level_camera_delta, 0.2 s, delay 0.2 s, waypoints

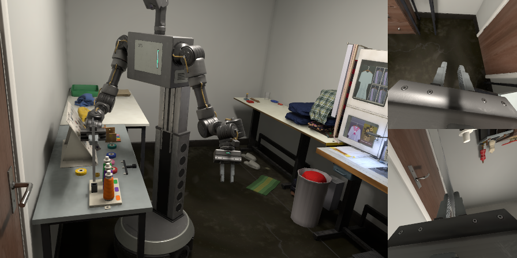R -393 494 1203, 31 0 -95, 95 0 31, 11. L 187 565 1091, 2 77 -64, -100 0 -3, 28. Base. Camera 750, 3 31 95, 100 -9 0

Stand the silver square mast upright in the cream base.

R500506500500499500496 L500500500 B500500499
